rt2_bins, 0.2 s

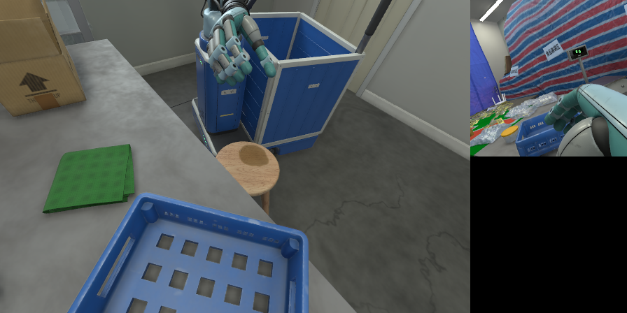R 399 617 864, -22 86 -46, 86 39 33, 76, tips 18 9 148, 25 103 149, 5 103 149, -15 102 145, -33 107 130. Camera 602 967 1068, -30 -57 -76, -93 36 10

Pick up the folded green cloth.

0 162 134 124 113 129 109 94 128 124 128 128 126 128 128 126 128 128 127 128 128 127 128
